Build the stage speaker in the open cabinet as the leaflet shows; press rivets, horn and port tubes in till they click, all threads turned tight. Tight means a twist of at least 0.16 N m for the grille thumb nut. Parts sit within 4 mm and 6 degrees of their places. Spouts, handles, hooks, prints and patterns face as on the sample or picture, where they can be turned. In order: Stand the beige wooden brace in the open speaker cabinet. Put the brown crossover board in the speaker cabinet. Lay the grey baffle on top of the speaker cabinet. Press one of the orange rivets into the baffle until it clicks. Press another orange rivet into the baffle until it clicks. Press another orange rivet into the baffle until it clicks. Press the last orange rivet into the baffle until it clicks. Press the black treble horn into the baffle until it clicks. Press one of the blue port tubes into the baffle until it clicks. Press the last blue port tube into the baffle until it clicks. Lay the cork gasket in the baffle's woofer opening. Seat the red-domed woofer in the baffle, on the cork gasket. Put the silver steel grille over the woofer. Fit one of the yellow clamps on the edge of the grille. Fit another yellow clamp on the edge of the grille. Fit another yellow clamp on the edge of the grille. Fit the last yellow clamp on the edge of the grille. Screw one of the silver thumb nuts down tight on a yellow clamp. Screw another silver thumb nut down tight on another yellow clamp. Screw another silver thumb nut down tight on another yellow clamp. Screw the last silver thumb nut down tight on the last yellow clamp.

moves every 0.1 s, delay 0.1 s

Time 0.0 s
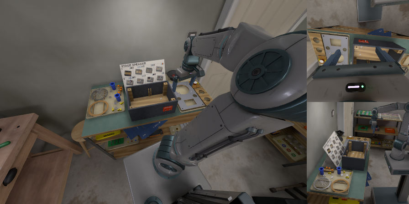C550 R542603363499600500410500456110e546522278

hold
B500500496
B500500486
B500500471
R501500500 B500500455
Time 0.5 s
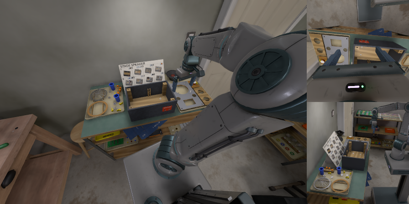C550 R542603363500600500410500456110e546522278

B500500442
B500500432
B500500426
R501500500 B500500422
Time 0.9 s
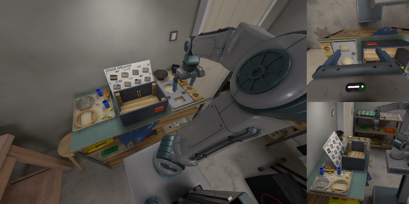C550 R542603363499600500410500456110e546522278

B500500420
B500500422
B500500427
B500500435
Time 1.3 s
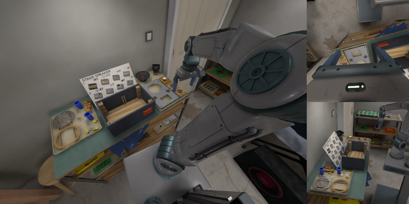C550 R543603363499600500410500456110e546522278

B500500445
R499500500 B500500459
B500500473
hold
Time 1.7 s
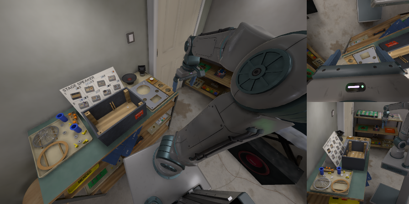C550 R542603363499600500410500456110e546522278

R499500500 B504500505
B511500524
R498500501 B520501543
B527501558
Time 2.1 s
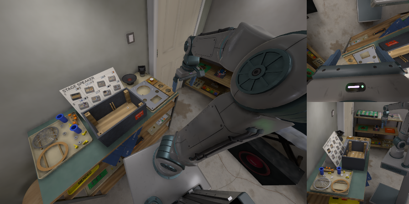C550 R542603364499600501410500456110e546522278

R498500501 B532502568
B535502572
B536502573
B533502567
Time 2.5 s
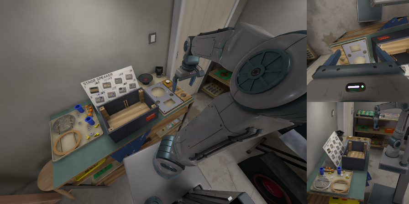C550 R542603363499600500410500456110e546522278

B528502558
B521501544
B513501525
hold
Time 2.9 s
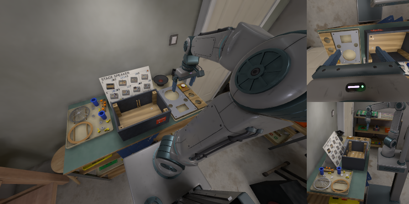C551 R542603363500600500410500456110e546522278

R502500499
hold
hold
hold
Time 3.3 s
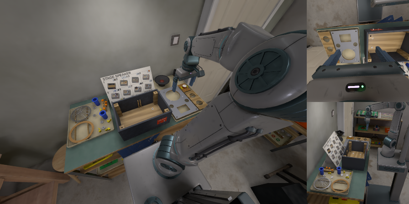C550 R542603364499600500410500456110e546522278

hold
hold
R501500501500500499500
R505499503501500497500
R511498505502500493500
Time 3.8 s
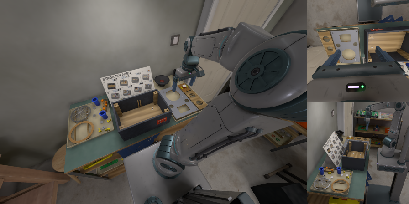C550 R542603364500600501410501456110e545522278

R518497508503500488500
R524495512504499484500
R529493516505499480500e471495508
R534490519505498476500e465495512
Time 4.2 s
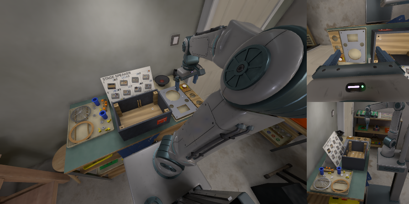C550 R550602368518598506412518456110e537520280

R537487521504496472500e462496517
R539484525503494470500
R539482529501492469500
R537482533499490468500e460504533
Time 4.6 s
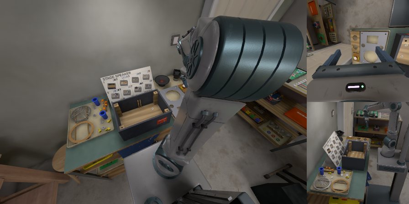C550 R565596377553584513429552453110e521520288

R534485536496487468500e463508539
R532492539492485469500e467512544
R528500543489483471500e471517549
R524511545486482474500e477521553
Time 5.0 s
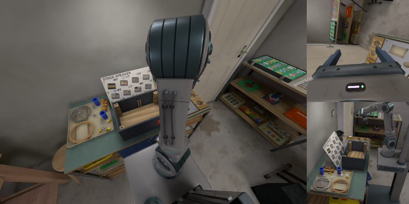C550 R579592392581556521466572439110e507524306

R521523544483481477500e483525555
R521537541480480481500e489528555
R520550537477481486500e496531554
R519561530476482490500e503533551
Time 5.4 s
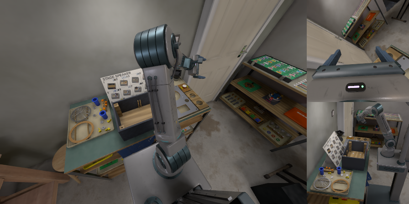C550 R588603410587536532506558419110e502535328

R518569522476483494500e509534547
R517573513476484497500e512533542
R516573505477486500500e515532538
R514570498479489502500e517530532
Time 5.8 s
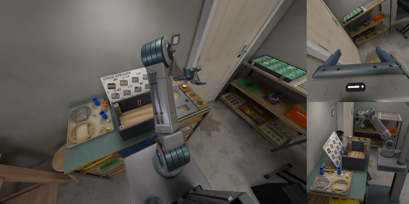C550 R595631418583541539530527408110e506549346

R512564493482491503500
R509555491484492503500
R507544490487494504500
R505532492491496503500
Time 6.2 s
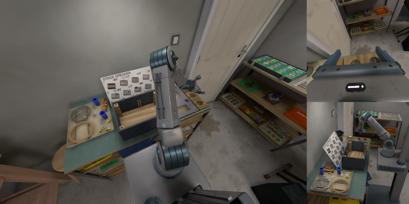C550 R600656415576553537541505409110e512559355

R503519494495498502500
R501508497
hold
hold
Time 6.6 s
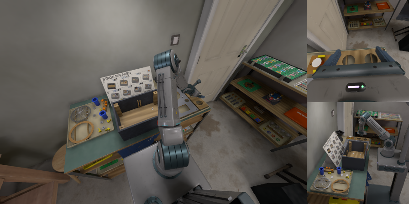C550 R601663413574557535543500410110e514561357

R500500500
R500501500499500500460
R500509500499500500460
R500519500500500500460
R500526500500500500486
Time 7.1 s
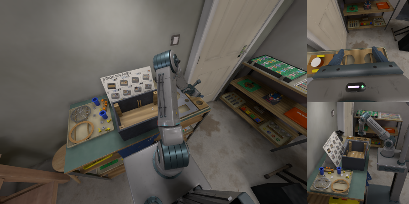C550 R601665413574557535543500410064e515563359

R500527500
R499519500
hold
hold
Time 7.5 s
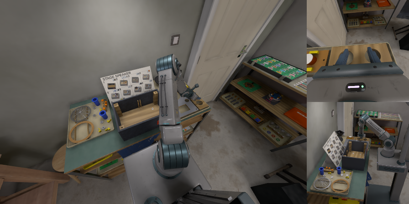C550 R601674413574557535543499410059e517568361

hold
hold
R501506500501500500500
R501512499501501501500
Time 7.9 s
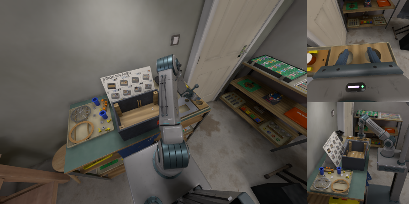C550 R601674413574557535543500410059e518569362

R501516499
R501514500500500500500
R500511500
R500507500
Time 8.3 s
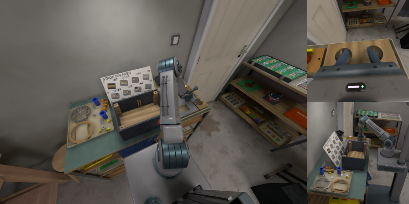C550 R601680413574558535542501409059e520572364

R500503500
hold
R500500500
R500500500500500500460
R500500500500500500460
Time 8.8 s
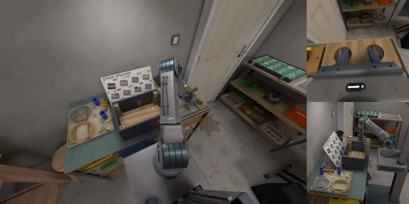C550 R601681413574558535542501409047e520573364

R500500500500500500460
R500500500500500500490
R500500500500500500490
R500500500500500500490
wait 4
R500497500
R500492500
R499485499501501501500e494490495
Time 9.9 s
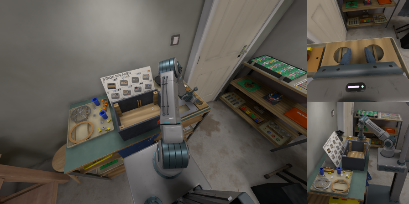C550 R601681413574558535542501409041e520572364

R498481498503503502500
R495479498505505503500
R494479496508508505500
R491482494511510507500
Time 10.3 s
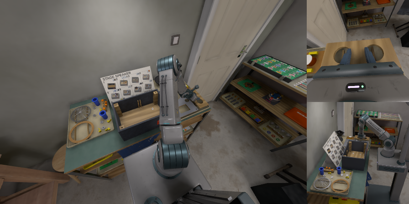C550 R600673412574558534538506408041e517566360

R488484493512512509500
R486484493513513509500
R484482493513513509500
R482480492513513509500
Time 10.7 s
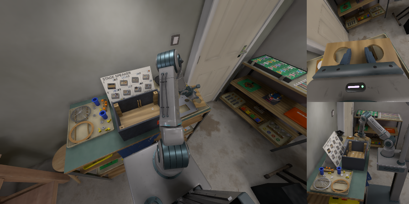C550 R595666410572562532520527406041e517557354

R481479491513513509500
R479478491513513509500
R477476491513513509500
R476475490512513509500
